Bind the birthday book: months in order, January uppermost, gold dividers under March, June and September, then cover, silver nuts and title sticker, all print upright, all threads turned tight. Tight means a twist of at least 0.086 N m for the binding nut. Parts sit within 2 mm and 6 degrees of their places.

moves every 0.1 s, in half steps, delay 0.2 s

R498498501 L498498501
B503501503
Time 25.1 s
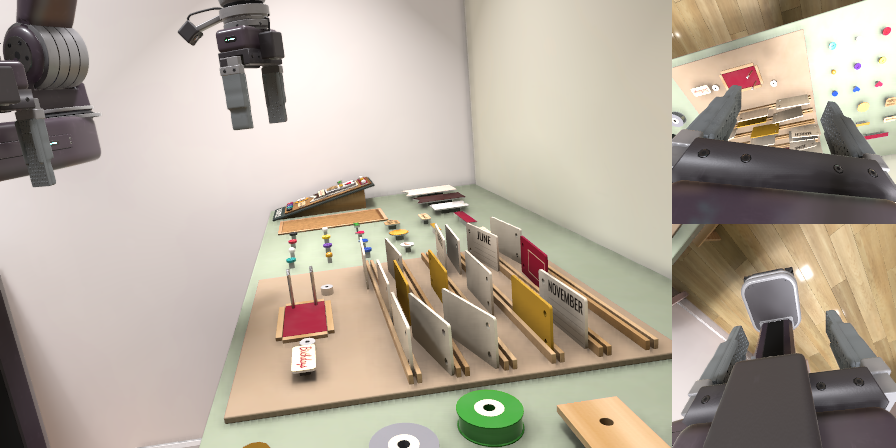C513 R411513386499600500463500407094e372398393 L473506447500600500536500593094e423404467

B512503512
R500500500 L500500500 B523506524
B534509535
B544511544
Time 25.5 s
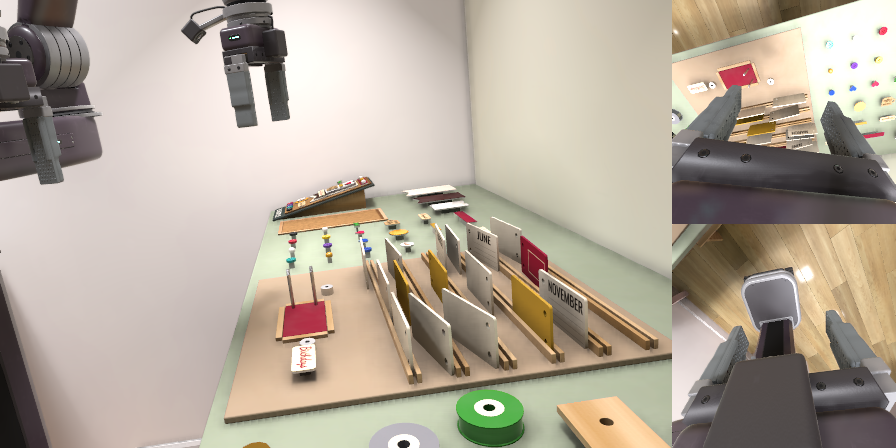C513 R415513387500600500466500406094e375398393 L475505450500600500534500594094e425404468

B551513552
B556515557
B558517560
B558517560
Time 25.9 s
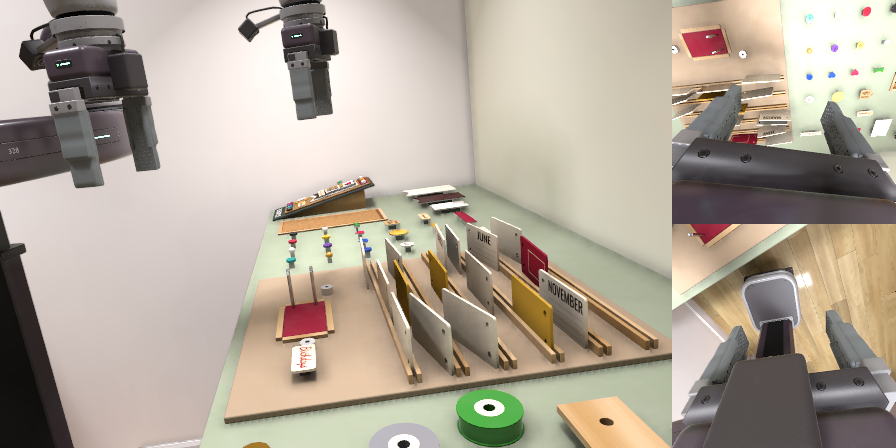C513 R449513396499600500482500402094e410398396 L499506469500600500518500598094e446404479

B557516558
B552515554
B546513548
B537510538
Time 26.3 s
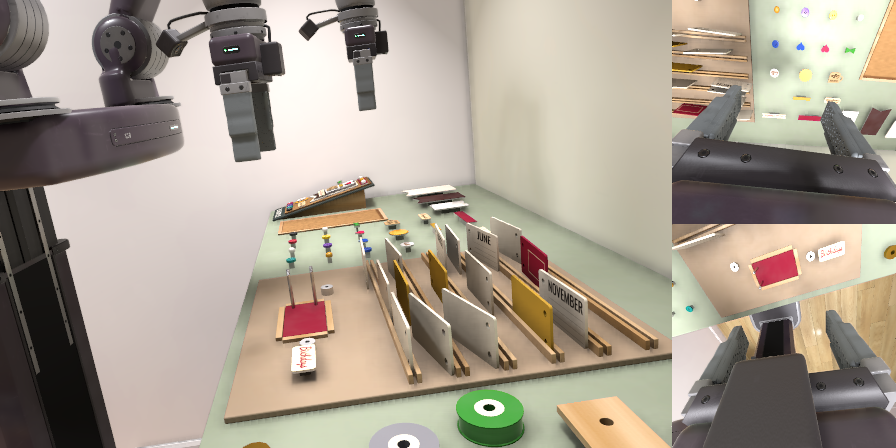C513 R483513414499600500500500400094e444398406 L518506494499600500500500600094e464404494

B527507528
B516504517
hold
hold
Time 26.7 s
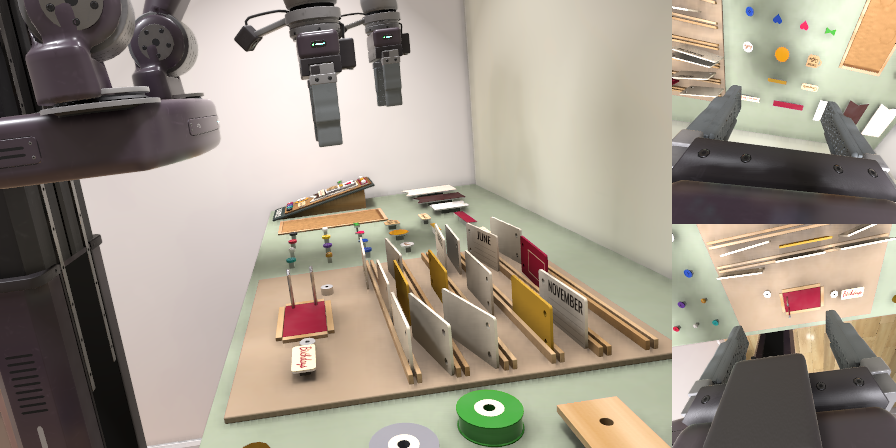C513 R498513425499600500509500400094e458398413 L526506508499600500491500600094e471404502

hold
hold
hold
hold
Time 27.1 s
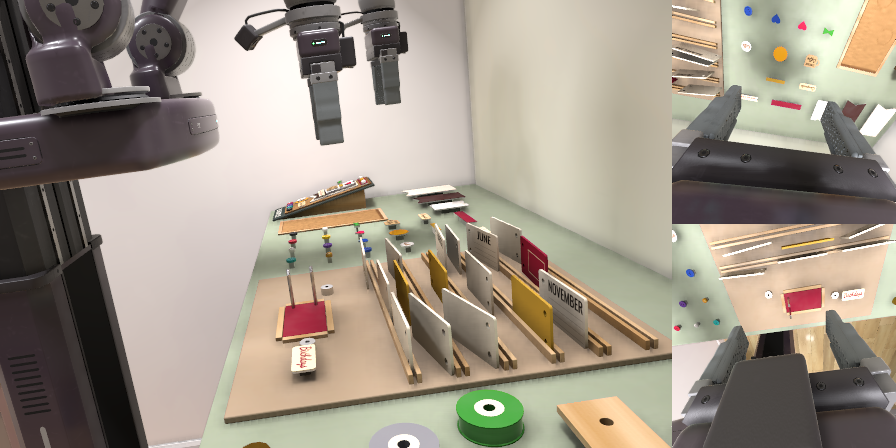C513 R497513425500600500509500400094e460398414 L525506508500600500491500600094e472404503

hold
hold
hold
hold
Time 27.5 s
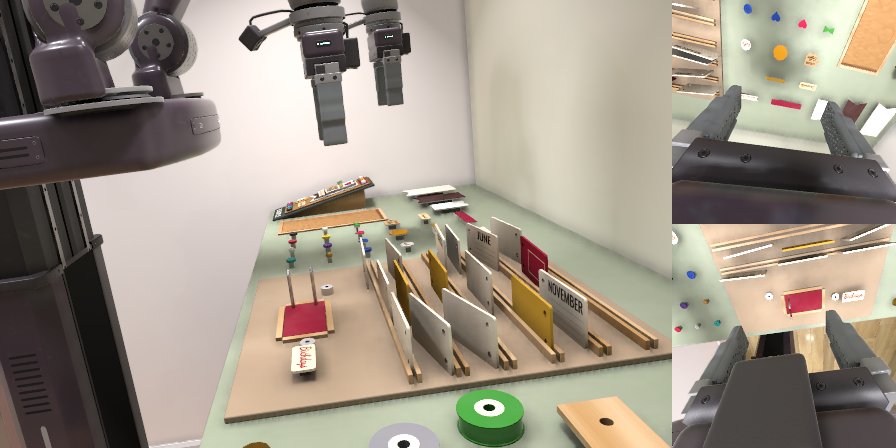C513 R498513425499600500509500400094e460398414 L526506508499600500491500600094e473404503

R508498504500506500460 L493504488496498498476
R519498508500512500460 L486510473489498496500
R533496512500522497460 L476516450478496492500
R544494516502530496460 L465522433471494490500
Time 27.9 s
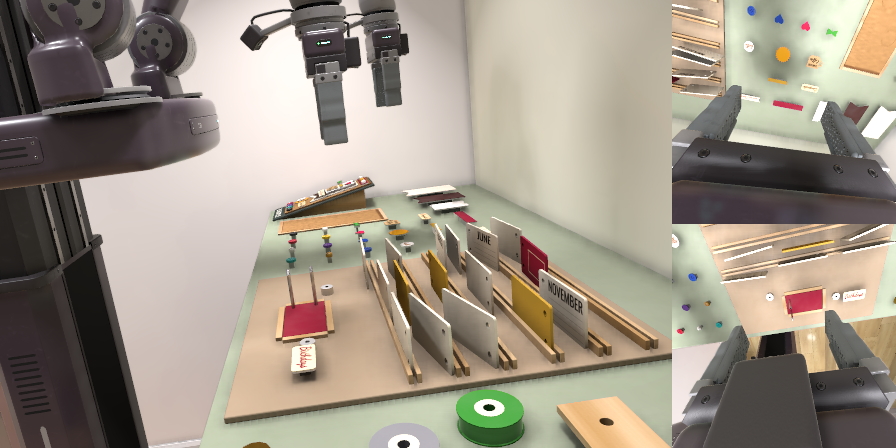C513 R499513426499600500506500400077e461398414 L525507506501600498490502599094e472404503

R552494520502534496461 L459526423466492489500
R554494523502538496500 L458528418463492489500
R557494524502538496500 L458528418463492491500
R556494522503538498500 L458526418463492491500
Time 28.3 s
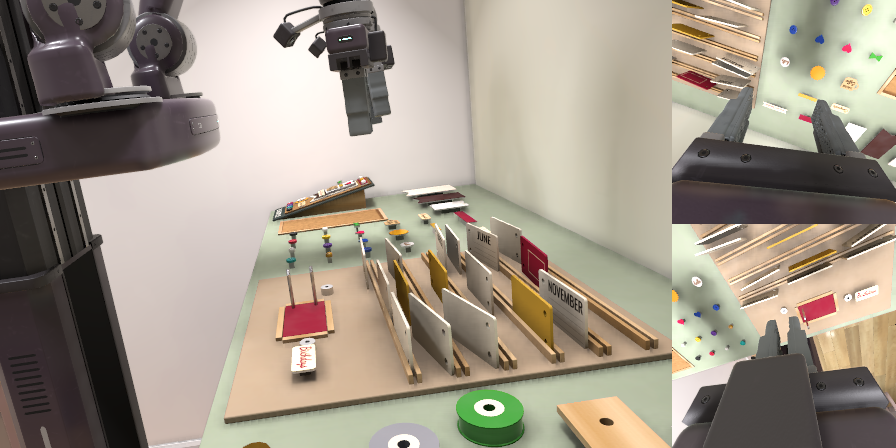C513 R510512430501600500482501402013e466400416 L518513491509597476486525596070e469403502

R556494522503538498500 L457526420461492493500
R556492522502536496500 L457524420461494496500
R556492522503536495500 L458522421462494497500
R556494522503538495500 L460520427465496497500
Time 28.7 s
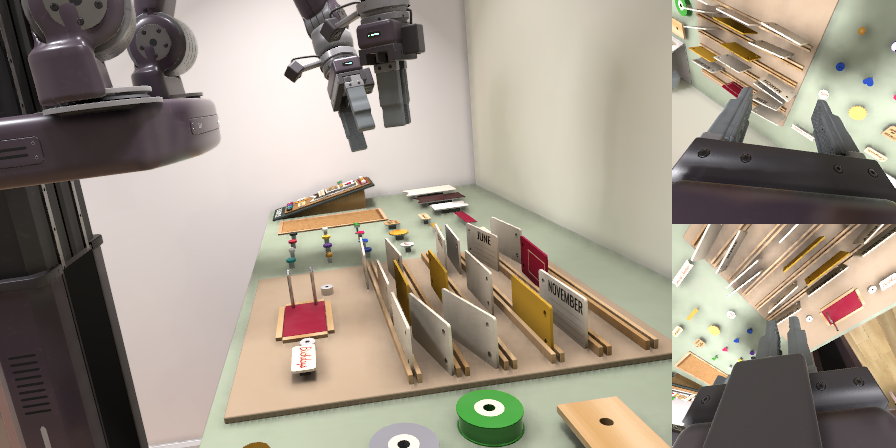C513 R523511435503600501454502411013e473404419 L509519473517586452482550584070e466407500

R556494522503538498500 L469514445470498498500
R556494522505536496500 L480510465480498501500
R559494522505536496500 L491504482490498500500
R556494522505536496500 L494500492
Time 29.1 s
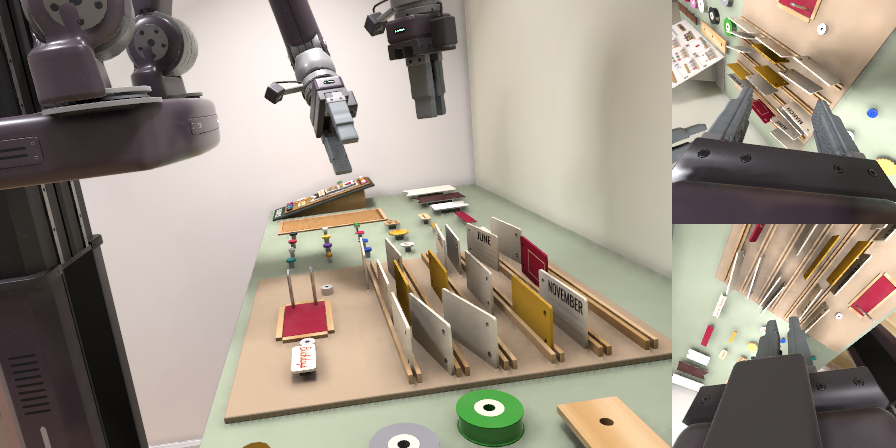C513 R536510440505600502431505428013e480408421 L502524459519573434481569570070e466416498

R556494522505538496500
R553494522505536496500
R549494520505532496500
R541494516503528498500
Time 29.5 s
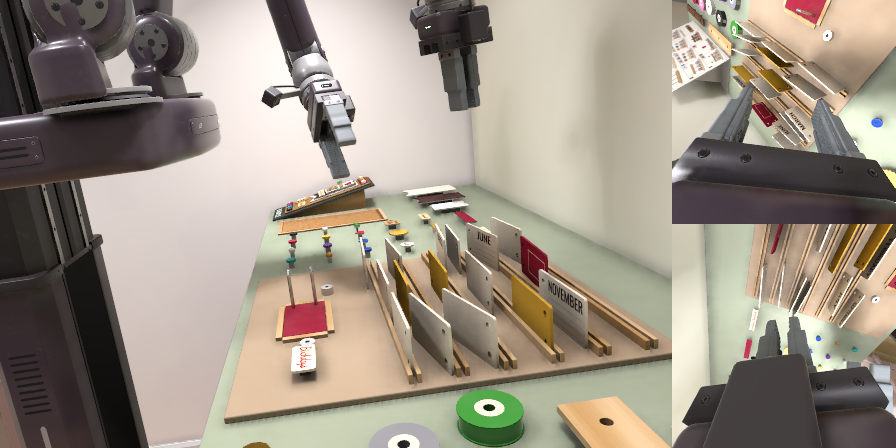C513 R549509445508600503413508451013e487414424 L502524457520571433480570568070e467418498

R526496510502518499500
R512496506502508499500
R504496502
hold
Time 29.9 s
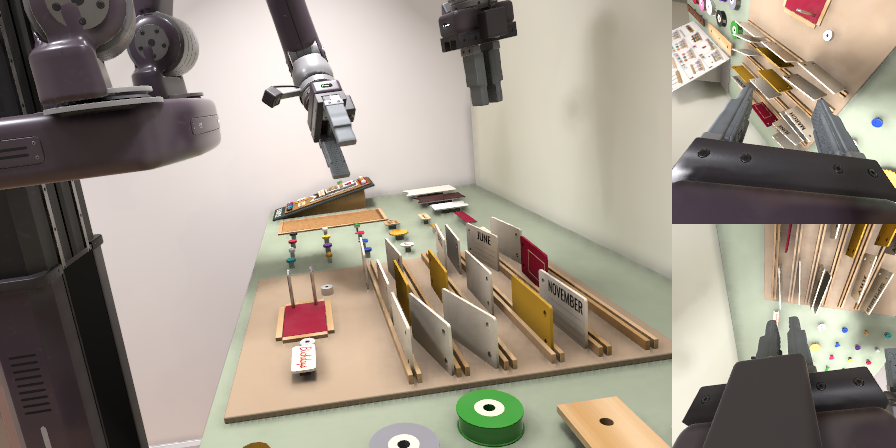C513 R556509448509600503406509467013e492420426 L502524457520571433480570568070e467418498

hold
hold
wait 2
R494496499 L497496500
hold
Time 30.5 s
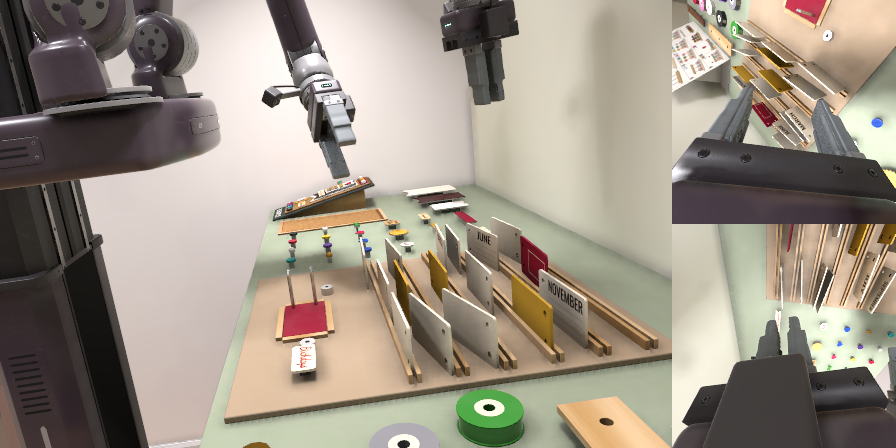C513 R557509449509600504406510467013e493420426 L502524457520571433480570568070e467418498

hold
hold
hold
R499504498 L497504500
R499516498e500518500 L497518500e501522502
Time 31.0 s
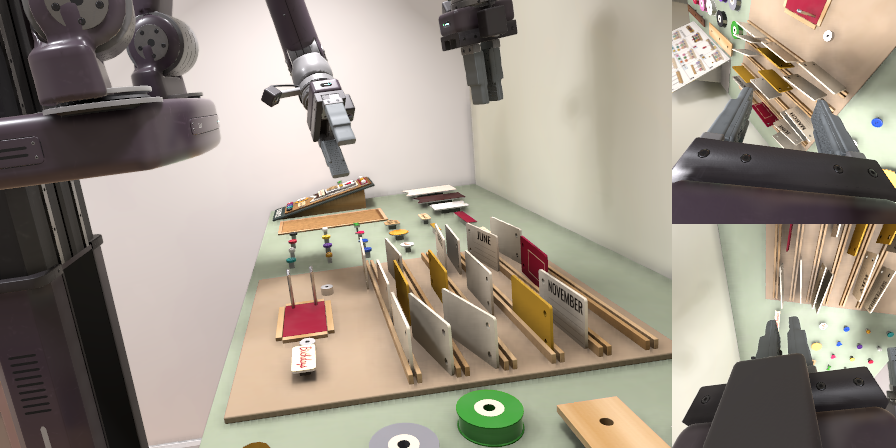C513 R556508449509600504406510467013e492419426 L501524457520571433480570568070e466417498

R497532500e500534500 L499532498e498538501
R497542500e500544500 L499542498e501544502
R498542501e500544500 L497544500e504546502
R499538498e500542500 L497538500e500542503
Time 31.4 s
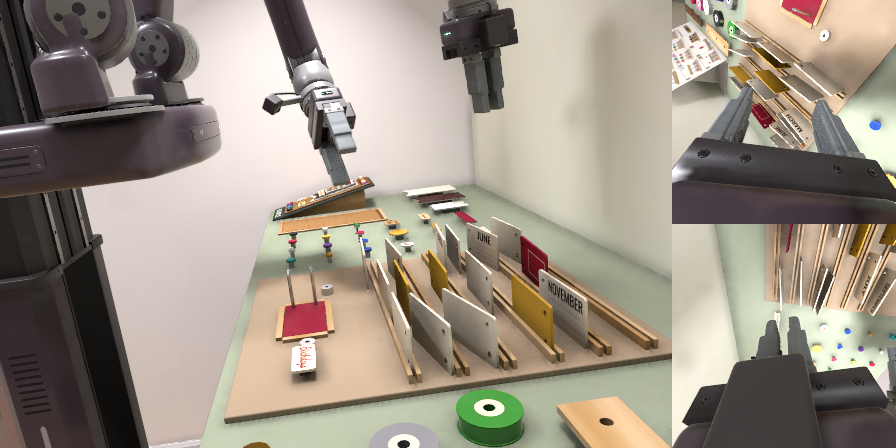C513 R556513448509600504406510467013e493423426 L501528457520571432480570568070e466422498

R497524500e497532500 L498524501e496530501
R497508500
hold
hold
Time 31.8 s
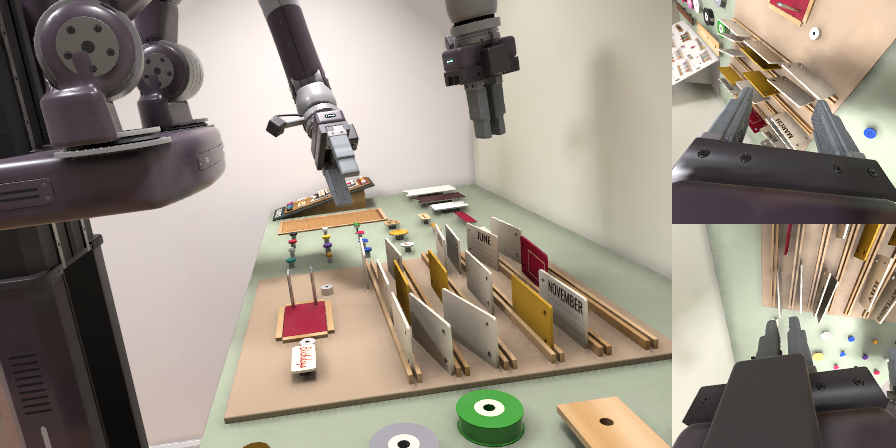C513 R557521448509600504406510467013e492432426 L501536458520571432480570568070e466430498

hold
L499500498
R496500495 L495498497500502500500
R488504484500502500500 L484494487499506498500
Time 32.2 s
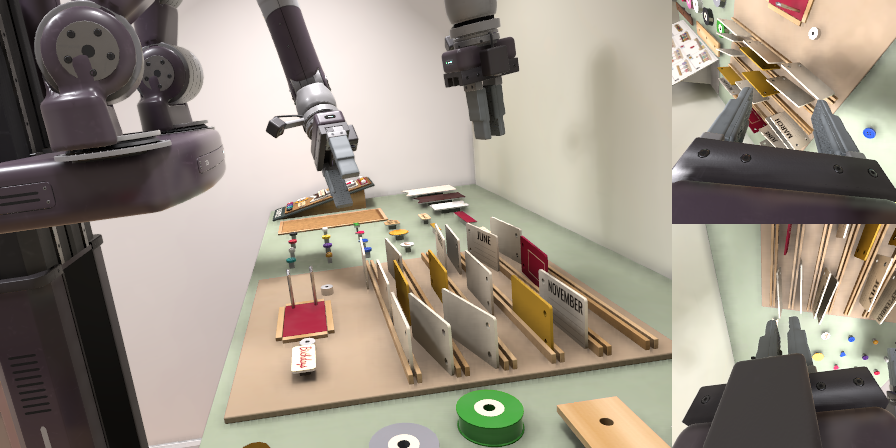C513 R557521448509600504406510467013e493432426 L501536458520571433480570568070e466430498

R478510466500504500500 L471488477499512498500
R464518442498506501500 L453482463500522500500
R453524422498508501500 L444480455500526500500
R446528413498510504500 L452484462500522500500
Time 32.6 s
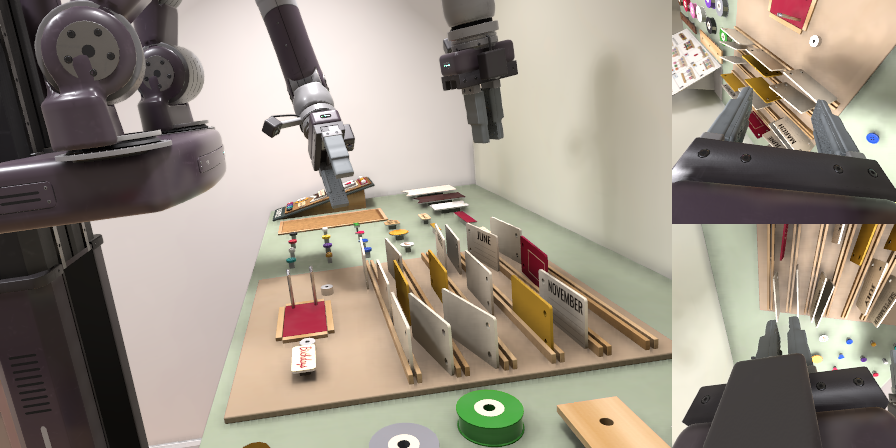C513 R554523445509600503406510469013e491431424 L498535455517571431484571569070e465429497

R445530411498510504500 L467488475498514501500
R446530410498508504500 L484494490498508501500
R445530408498510504500 L496496498
R445530408497510502500 L499498498
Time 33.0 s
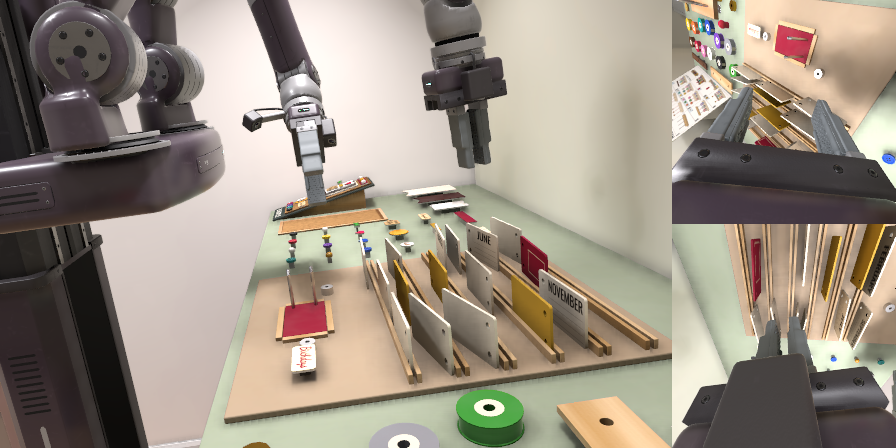C513 R542530424507600502403508476013e486426413 L488532447505571430495571571070e461426493

R443530410495508504500
R445530411497508505500
R446530410498510504500
R446530410498510504500
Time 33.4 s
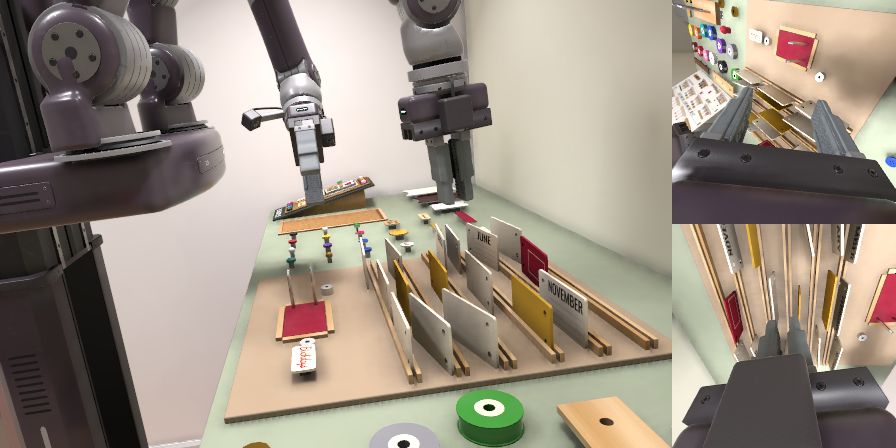C513 R532536406506600501402506482013e484425406 L489532446505571429495571570070e461426493

R445530411498510504500
R445530411498508504500
R448530416498508504500
R458530431500508503500
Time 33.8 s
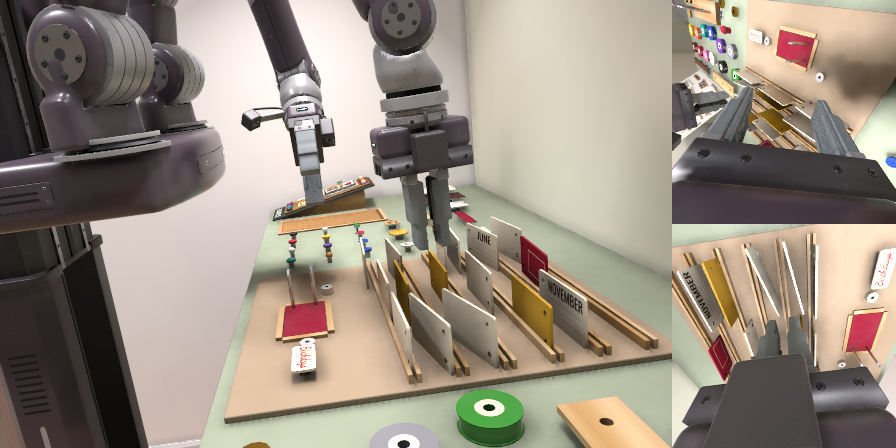C513 R521543387503600500401503489013e483426395 L489532446505571429495571570070e462426493

R470528452
R483520475498502501500
R493512491
hold
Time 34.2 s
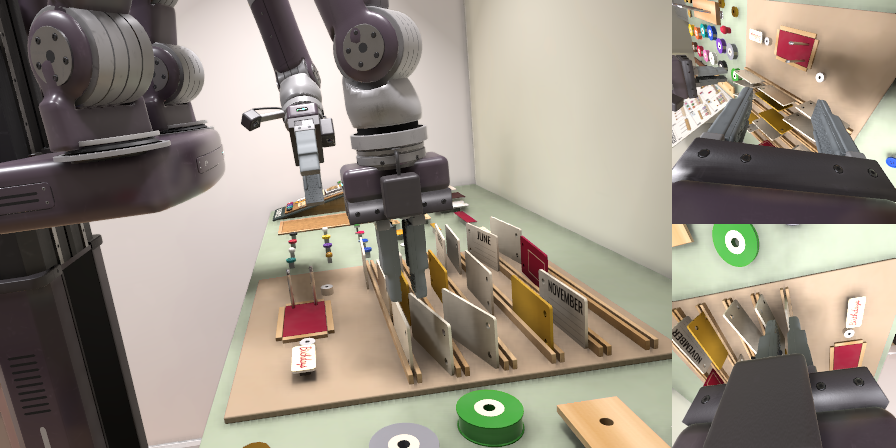C513 R512550371501600501400501494013e482430384 L489532446505571429495571570070e462426493

hold
hold
hold
L497498502
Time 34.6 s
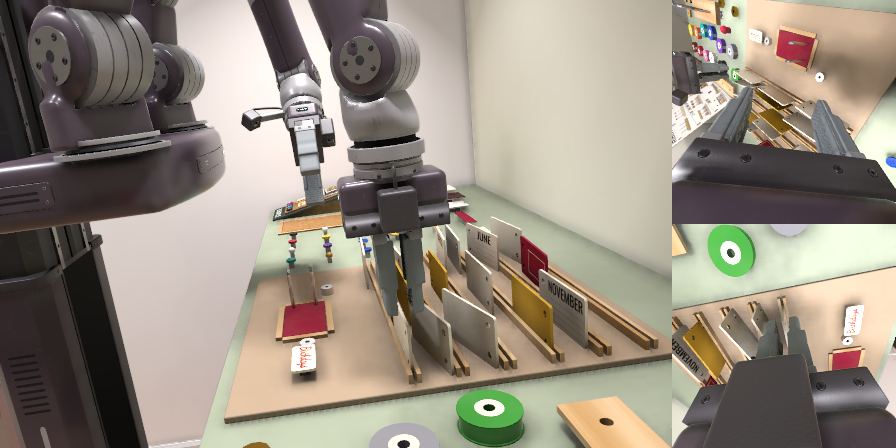C513 R511551370501600500400501494013e483431383 L489532446505571429495571570070e462426493

R500498503
hold
hold
R499504511
R498510520498500501500
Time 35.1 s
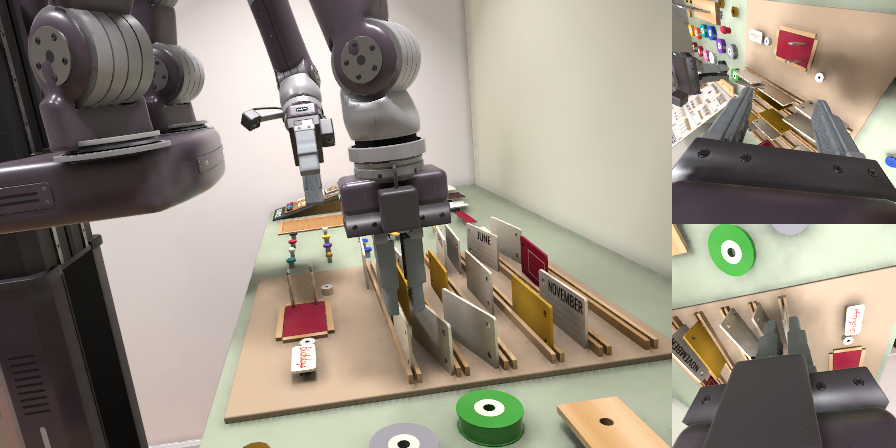C513 R511551370501600500400501494013e483431383 L488532446505571429495571570070e461426493

R498522517
R499532511
R498532504
R498526501
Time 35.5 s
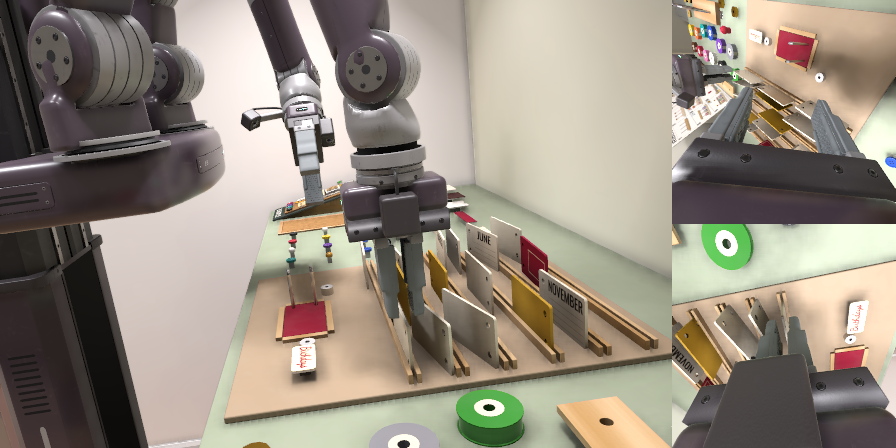C513 R511554373500600500400500494013e485433384 L488532446505571429495571570070e461426493

R498514501
R498504501
hold
hold
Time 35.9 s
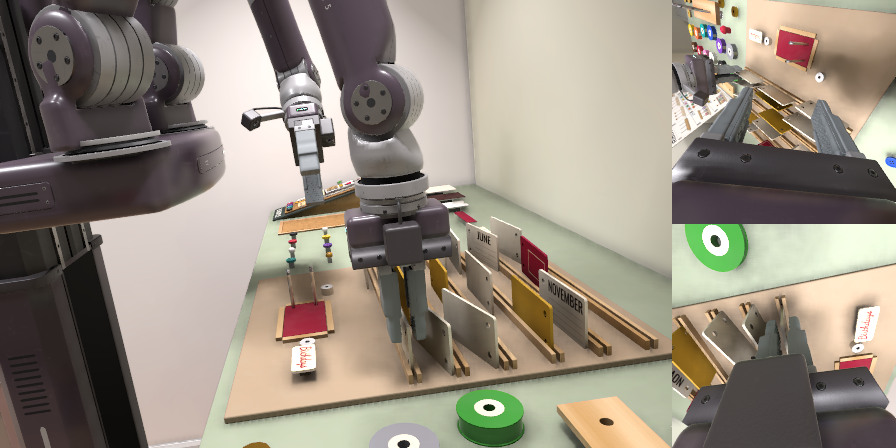C513 R512560373500600500400500494013e488438384 L489532446505571429495571570070e461426493

R498498501500500500486
hold
hold
hold
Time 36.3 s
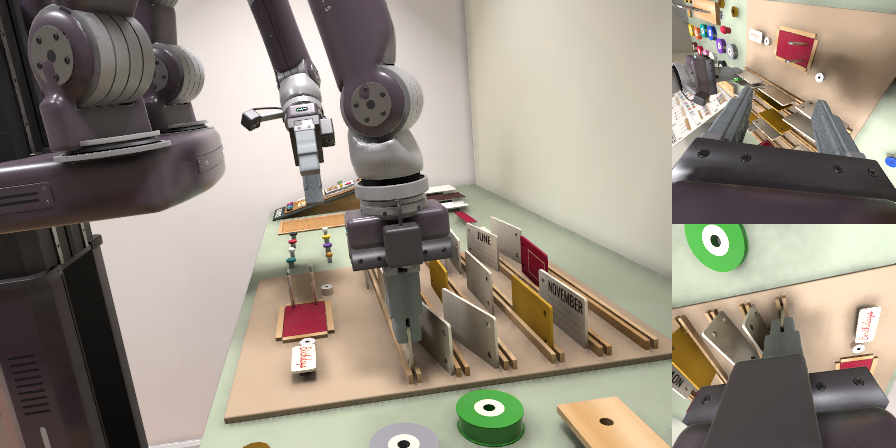C513 R512561373500600500400500494002e488438383 L489532446505571429495571570070e461426493

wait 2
R498480501
R498460501
R498434501 L497498502
R495418504500498500500
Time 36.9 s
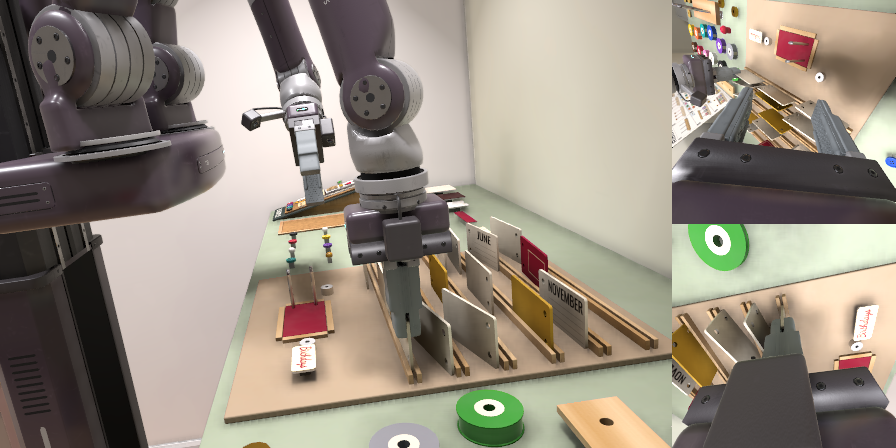C513 R512558373500600500400500494002e487437384 L489532446505571429495571570070e461426493

R493428508503494500500
R496448514506490501500
R496474527509482498500
R493490539513474497500
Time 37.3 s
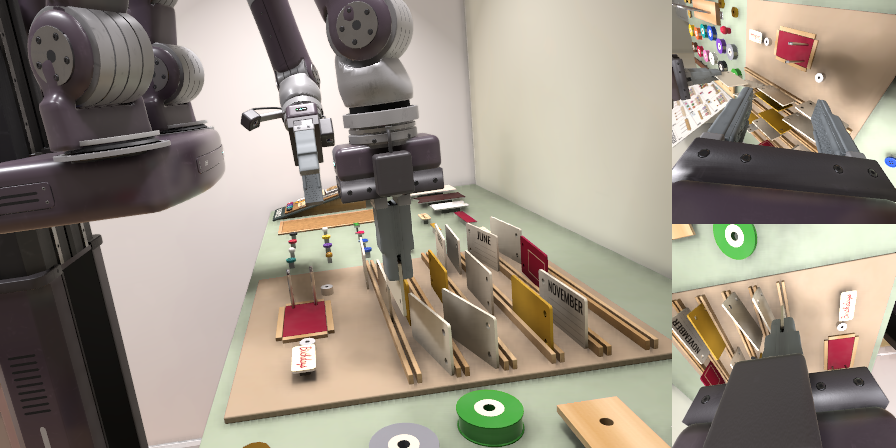C513 R511543374501600501400501491002e479426387 L488532447505571429495571570070e461426493

R490498546516470495500
R490498549518468493500
R490498549518466493500
R490496549517466492500
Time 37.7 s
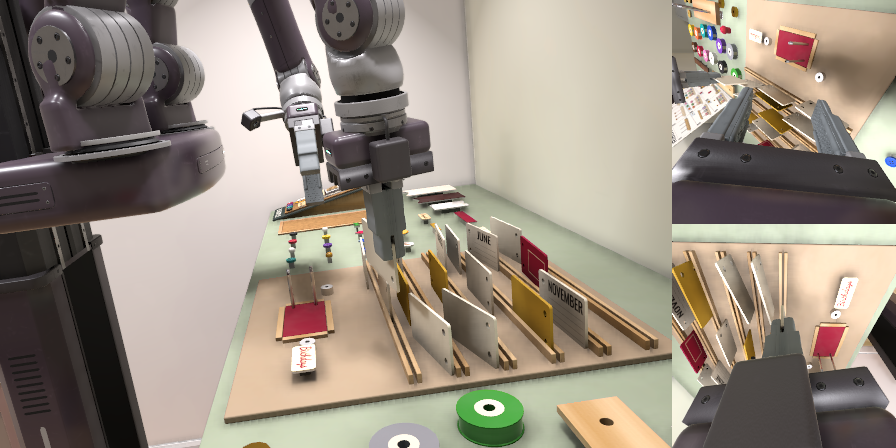C513 R510541383502599511404505472002e476423389 L489532447505571429495571570070e461426493

R490498549517466492500
R490498549517466492500
R487498548517466489500
R487496548516468488500
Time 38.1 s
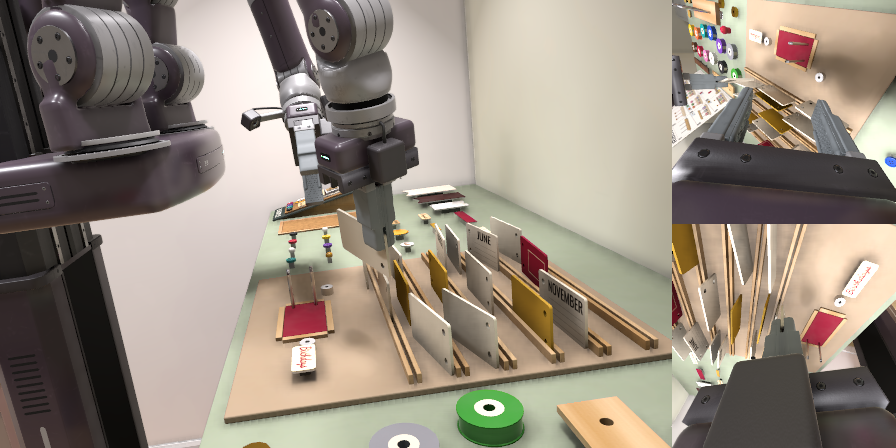C513 R508541395503597525417516447002e475424391 L488532447505571429495571570070e461426493

R490496549516468488500
R490496549517468489500
R489496547516468488500
R489496547517468486500
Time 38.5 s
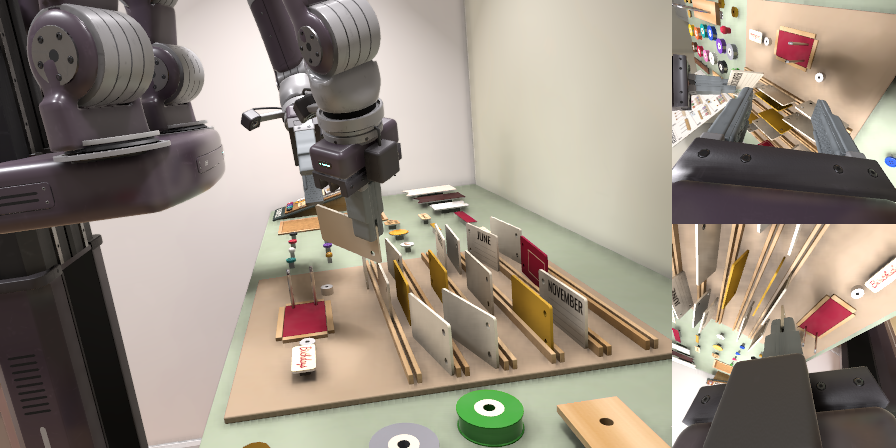C513 R506540404504593536432529432002e473425393 L488532447505571429495571570070e461426493

R489496547517470486500
R489496547517470486500
R489496547516470485500
R489496547518470483500
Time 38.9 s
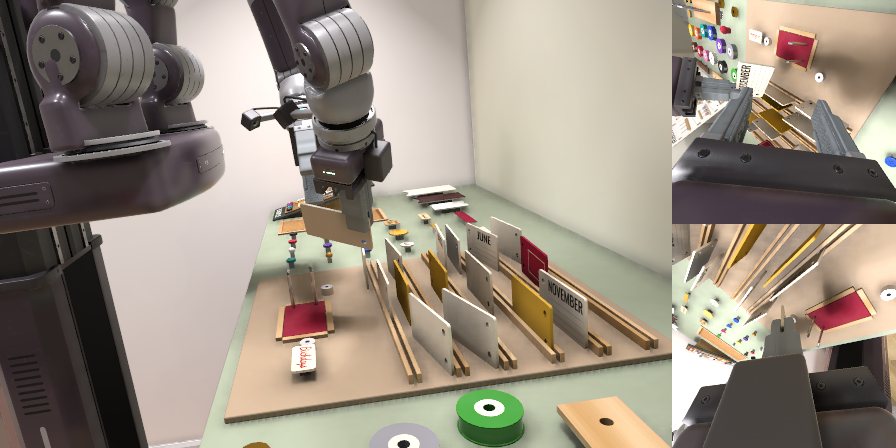C513 R504540414503588548453543423002e472427395 L488532447505571429495571570070e461426493

R489496547518472483500 L499502498
R489494547518472483500 L499504496
R488494546518472483500 L499508493
R488496546516472485500 L498512488
